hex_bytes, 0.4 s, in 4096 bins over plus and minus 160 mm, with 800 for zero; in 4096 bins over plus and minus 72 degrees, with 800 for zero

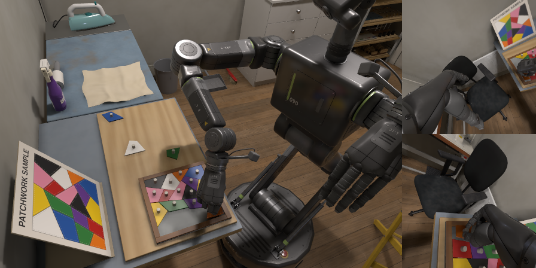R 77 767 449, 0 100 0, -19 0 -98, 0, tips 15 36 124, 16 59 125, 6 44 66, -10 42 59, -22 40 54. L 292 423 311, 0 100 0, 80 0 60, 96, tips 15 12 123, 21 -106 124, 4 -106 125, -13 -107 122, -28 -104 102. Camera 819, 3 71 71, 100 -5 0

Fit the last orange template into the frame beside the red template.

8037EF82F8028007B2FFE800800800800800800800800800800800800800800800800800800800800800000800800800800800800800800800800800800800800800
